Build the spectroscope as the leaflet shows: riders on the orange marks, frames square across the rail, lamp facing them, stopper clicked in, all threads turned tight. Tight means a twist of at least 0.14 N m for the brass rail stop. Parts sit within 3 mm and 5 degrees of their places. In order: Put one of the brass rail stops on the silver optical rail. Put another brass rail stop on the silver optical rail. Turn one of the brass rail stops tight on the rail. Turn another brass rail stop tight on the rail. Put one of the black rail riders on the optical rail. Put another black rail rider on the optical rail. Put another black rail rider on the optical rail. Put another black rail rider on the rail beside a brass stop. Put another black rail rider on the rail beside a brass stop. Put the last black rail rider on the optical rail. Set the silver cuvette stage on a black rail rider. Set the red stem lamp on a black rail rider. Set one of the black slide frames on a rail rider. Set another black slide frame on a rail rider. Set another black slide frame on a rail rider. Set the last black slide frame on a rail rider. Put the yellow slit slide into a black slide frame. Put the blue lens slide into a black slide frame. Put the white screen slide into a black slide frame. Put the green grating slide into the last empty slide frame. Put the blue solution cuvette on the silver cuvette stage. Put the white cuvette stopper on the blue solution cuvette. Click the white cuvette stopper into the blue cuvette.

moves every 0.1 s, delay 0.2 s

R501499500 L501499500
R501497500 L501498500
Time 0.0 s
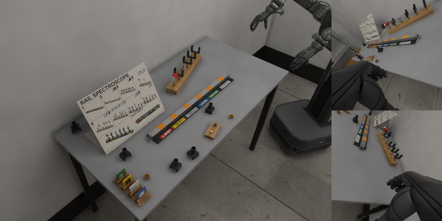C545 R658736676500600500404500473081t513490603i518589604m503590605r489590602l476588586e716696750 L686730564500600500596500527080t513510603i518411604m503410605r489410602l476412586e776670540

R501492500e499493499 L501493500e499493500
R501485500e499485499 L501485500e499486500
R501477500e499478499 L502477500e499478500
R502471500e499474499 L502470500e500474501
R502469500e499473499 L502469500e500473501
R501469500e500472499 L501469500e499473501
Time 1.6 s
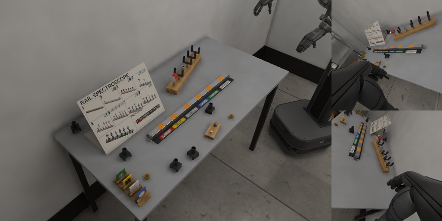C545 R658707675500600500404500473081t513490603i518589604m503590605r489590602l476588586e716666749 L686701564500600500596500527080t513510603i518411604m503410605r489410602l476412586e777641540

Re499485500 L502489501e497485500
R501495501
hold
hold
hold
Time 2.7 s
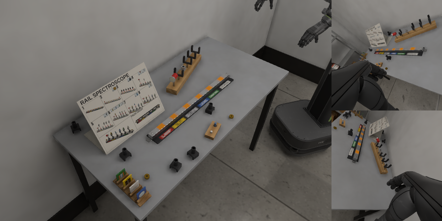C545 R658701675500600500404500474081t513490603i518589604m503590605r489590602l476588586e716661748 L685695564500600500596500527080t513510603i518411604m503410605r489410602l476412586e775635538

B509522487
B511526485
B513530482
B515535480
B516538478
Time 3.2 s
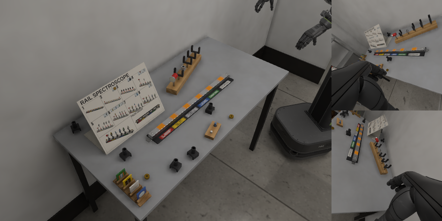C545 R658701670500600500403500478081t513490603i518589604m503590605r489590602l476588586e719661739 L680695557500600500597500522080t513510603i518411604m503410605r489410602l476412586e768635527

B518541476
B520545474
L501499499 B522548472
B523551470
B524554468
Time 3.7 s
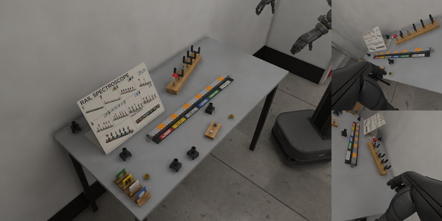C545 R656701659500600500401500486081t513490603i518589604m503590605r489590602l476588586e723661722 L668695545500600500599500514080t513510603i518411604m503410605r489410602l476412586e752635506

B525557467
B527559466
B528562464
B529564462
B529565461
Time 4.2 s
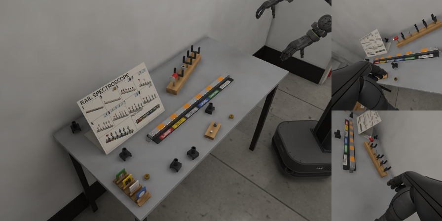C545 R652701644500600500400500498081t513490603i518589604m503590605r489590602l476588586e727660698 L651695529500600500600500502080t513510603i518411604m503410605r489410602l476412586e729635480

B530567461
B531569460
B532570459
B533570459
B533571459
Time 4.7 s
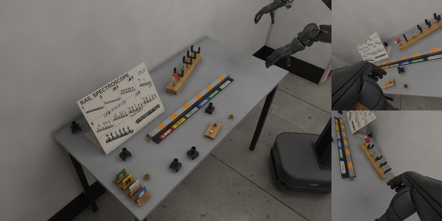C545 R645701627500600500401500512081t513490603i518589604m503590605r489590602l476588586e727661670 L628695514500600500599500488080t513510603i518411604m503410605r489410602l476412586e698635454

B533571458
B533571458
B533571458
B532571459
B532570459
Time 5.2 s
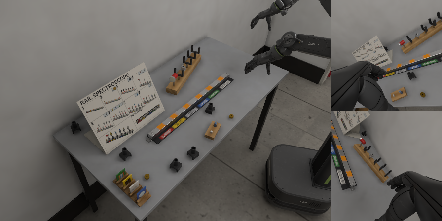C545 R635701610500600500404500527081t513490603i518589604m503590605r489590602l476588586e722661640 L600695501500600500596500473080t513510603i518411604m503410605r489410602l476412586e661635431

B532569459
B531568460
B530567461
B529565462
B529563463
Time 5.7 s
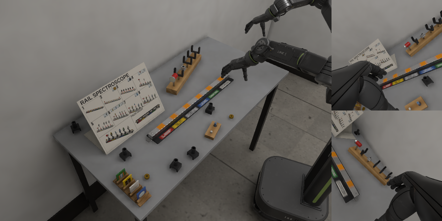C545 R623701596500600500409500541081t513490603i518589604m503590605r489590602l476588586e714661613 L572695493500600500591500459080t513510603i518411604m503410605r489410602l476412586e622635415

B528561464
B526558466
B525556467
B524553469
B523550471
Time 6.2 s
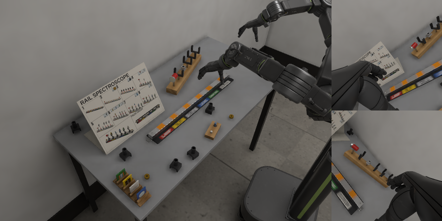C545 R611701584500600500415500553081t513490603i518589604m503590605r489590602l476588586e704661590 L547695489501600500585500447080t513510603i518411604m503410605r489410602l476412586e587635405

B521547473
B519544474
B517541476
B516537479
B515533481
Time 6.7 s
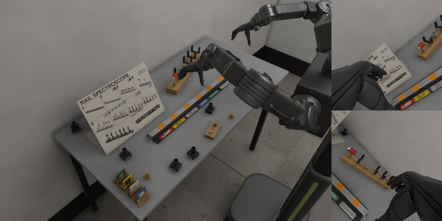C545 R600701577500600500421500561081t513490603i518589604m503590605r489590602l476588586e694661573 L527695488501600500579500439080t513510603i518411604m503410605r489410602l476412586e560635401

B513529483
B510525485
B509521488
B507516491
B505512493
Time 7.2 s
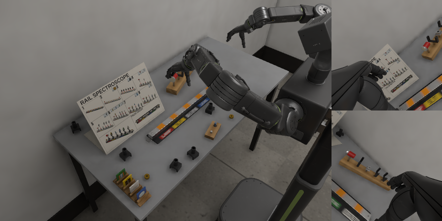C545 R593701573500600500425501566081t513490603i518589604m503590605r489590602l476588586e687661564 L514695489501600500575499434080t513510603i518411604m503410605r489410602l476412586e543635400

B503508495
hold
hold
hold
hold
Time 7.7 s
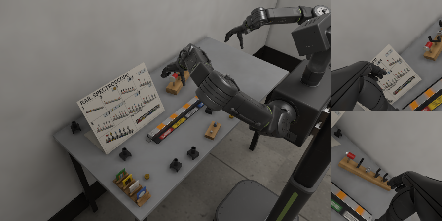C545 R591701571500600500426500568081t513490603i518589604m503590605r489590602l476588586e685660562 L511695489501600500574500433080t513510603i518411604m503410605r489410602l476412586e539635400

hold
hold
hold
hold
Li501500500r500513501l500504502
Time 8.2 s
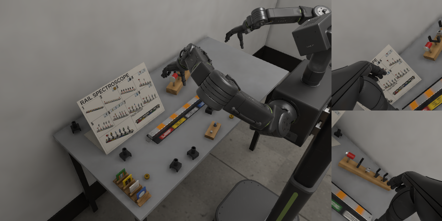C545 R591701572500600500426500568081t513490603i518589604m503590605r489590602l476588586e685660562 L511695490500600500574500433080t513510603i518411604m503410605r489410602l476412586e539635400

Li502500500m501500500r500537494l502524506
Lm502500500r502553471l505549493
Lr502540456l506550469
Lr502519464l504528462
Lr501503483l501507474
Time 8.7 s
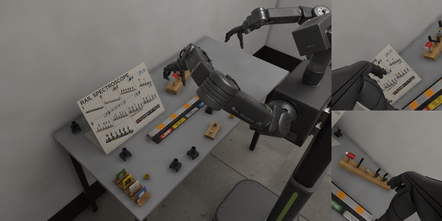C545 R592701572500600500426500568081t513490603i518589604m503590605r489590602l476588586e685660562 L511695490500600500574500433080t513510603i520411604m505410605r490458586l479451587e539635400

Lr500500497l500499489
Lr500499496l500499495
L499498497
L494495492500498502500
L486491483500495503500
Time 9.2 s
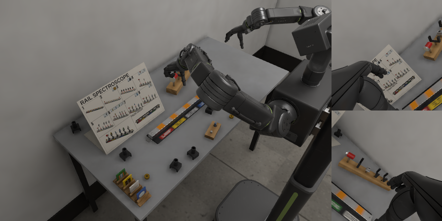C545 R592701572500600500426500568081t513490603i518589604m503590605r489590602l476588586e685660562 L511695490500600500574500433080t513511603i520411604m505410605r492466557l482467551e539635400

L477485472500492505500e508496482
L469479460500490507500e512495474
L463474448500487508500e517496467
L460472436500484509500e519500460
L459472425500482509500e521504455
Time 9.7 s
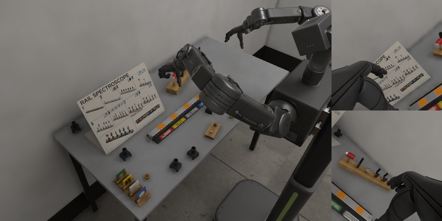C545 R592701572500600500426500568081t513490603i518589604m503590605r489590602l476588586e685660562 L501689477493600500581505441080t513511603i520411604m505410605r492466556l482467550e542634391

L461474415501480508500e522509451
L465480410501480506500e522516449
L470488407502480503500e522524449
L476498410502481501500e519531452
L483509417503482498500e516537457
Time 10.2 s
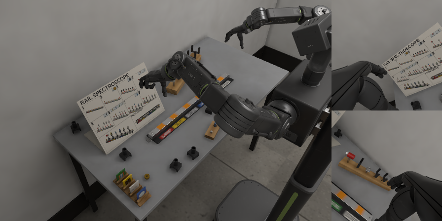C545 R591701572500600500426500568081t513490603i518589604m503590605r489590602l476588586e685660562 L486679447484599499592515463080t513511603i520411604m505410605r492466556l482467550e552640369

L488519428503485496500e511542463
L493527441503488495500e507545469
L496532456502492494500e500547477
L498534471501495493500e494548484
L499534485500498493500e489545492
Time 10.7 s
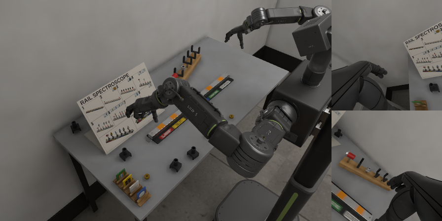C545 R591701571500600500426500568081t513490603i518589604m503590605r489590602l476588586e685661562 L479685415488599502598512485080t513511603i520411604m505410605r492466556l482467550e557658352

L500531496500501493500e486540498
L501527505499503494500e484535503
L501521511498504496500e483530506
L501516514498505497500e482526509
L501511515498505498500e485518509
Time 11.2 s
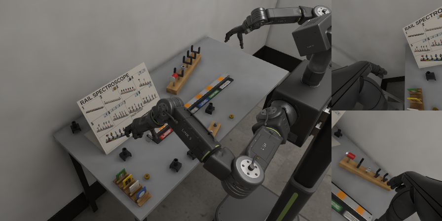C545 R591701572500600500426500568081t513490603i518589604m503590605r489590602l476588586e685661562 L479699411498600504599503485080t513511603i520411604m505410605r492466556l482467550e552674351

L501507514498504499500e486513509
L502505511498503499500e490509507
L502502507498502500500e493506505
L502501504
hold
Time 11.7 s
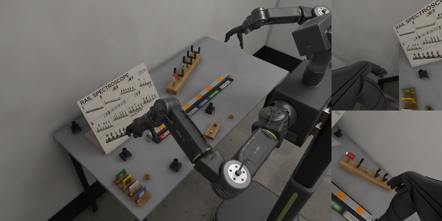C545 R591701572500600500426500568081t513490603i518589604m503590605r489590602l476588586e685660562 L479703417500600500598500479080t513511603i520411604m505410605r492466556l482467550e547680354

hold
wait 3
L502498499
hold
hold
hold
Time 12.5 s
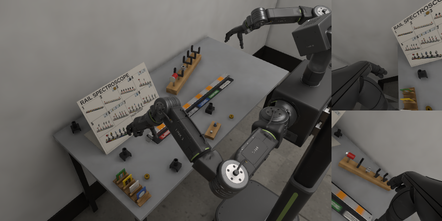C545 R591701572500600500426500568081t513490603i518589604m503590605r489590602l476588586e685660562 L479703417500600500598500479080t513511603i520411604m505410605r492466556l482467550e547680354

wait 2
Ri501500500r500491501l500498501
Rm501500500r500464495l502480506
Ri502500500m502500500r502446473l505455497
Rr502457456l506449473
Rl503468461
Rl502490471
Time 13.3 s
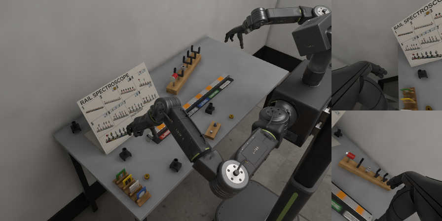C545 R591701572500600500426500568081t513490603i519589604m505590605r490542587l479554589e685660562 L479703417500600500598500479080t513511603i520411604m505410605r492466556l482467550e547680354

Rl500500486
Rr500500496
R501500499r500500498l500500498
R500501495497500501500r500500498l500500499
R497502487492500503500r500500499
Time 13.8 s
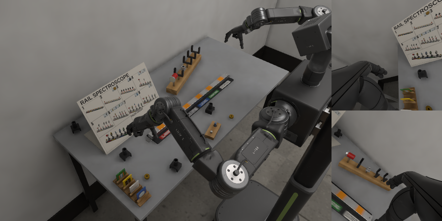C545 R591701572500600500426500568081t513489603i520589604m505590605r491533558l482533551e685660562 L479703417500600500598500479080t513511603i520411604m505410605r492466556l482467550e547680354

R493503477486501505500
R490503467479502507500e497498500
R487501457472503509500e497497500
R485498447465505510500e497498500
R483492439458507511500r500501499e496500501
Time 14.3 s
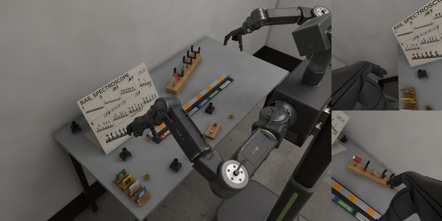C545 R588702563494598482427508568081t513489603i520589604m505590605r491533556l482533551e684660562 L479703417500600500598500479080t513511603i520411604m505410605r492466556l482467550e547680354

R482485433451510510500e495500501
R482476431444514509500e495500501
R482467433438517506500e495500501
R481458438432521503500e493500501
R480451448428524498500e494501502
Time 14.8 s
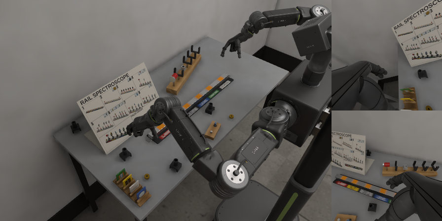C545 R580696534476565428433542561081t513489603i520589604m505590605r491534555l482533551e682660562 L479703417500600500598500479080t513511603i520411604m505410605r492466556l482467550e547680354

R479447461424527493500e493502502
R478448476420530487500e493502502
R476453492418532482500e493502502
R475465507417533476500e492502502 L502499500
R476480518417534471500e492503502
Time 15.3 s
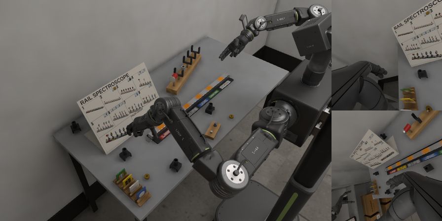C545 R569672515443478420455589508081t513489603i520589604m505590605r491534555l482533551e679659562 L479703417500600500598500479080t513511603i520411604m505410605r492466556l482467550e547680354

R479495526418534467500e493501501
R485507528420534465500
R492519526423534463500
R501530519426534461500e496499500
R510539511430532460500e496499500
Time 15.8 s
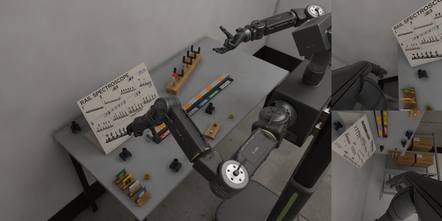C545 R558667528405473514473553419081t513489603i520589604m505590605r491534555l482533551e676659563 L479703417500600500598500479080t513511603i520411604m505410605r492466556l482467550e547680354

R519545501436530458500e497499500
R526547491441528458500
R533545482447526458500
R537541476453524459500
R540534473460522461500
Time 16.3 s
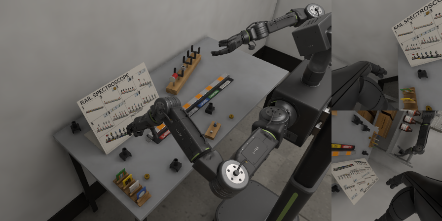C545 R564686530425552542449496414081t513489603i520589604m505590605r491534555l482533551e675659563 L479703417500600500598500479080t513511603i520411604m505410605r492466556l482467550e547680354

R540527471466519463500
R539520472471516467500
R535514474476513471500
R530510479482510476500
R524506483487507481500
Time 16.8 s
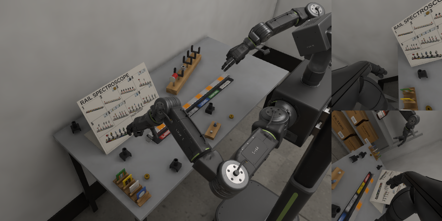C545 R582701518477596515422491439081t513489603i520589604m505590605r491534555l482533551e675657562 L479703417500600500598500479080t513511603i520411604m505410605r492466556l482467550e547680354

R516503489491504488500
R510501493495502493500
hold
hold
hold
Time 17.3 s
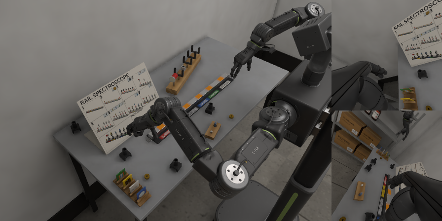C545 R591703512500600500415500447081t513489603i520589604m505590605r491534555l482533551e674657562 L479703417500600500598500479080t513511603i520411604m505410605r492466556l482467550e547680354

hold
hold
hold
R502499500
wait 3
R503511500t500503501i500494501m500497500 L502510500500501500500t500497501i500506501m500503500
R503522500500500501500t500509501i500488501m500491500 L502522500t500491501i500512501m500509500
R503533500t500512501i500486501m500488500 L502533500t500488501i500514501m500512500
R502537501t500512500i500488500m500488500 L502537500t500488500i500512500m500512500
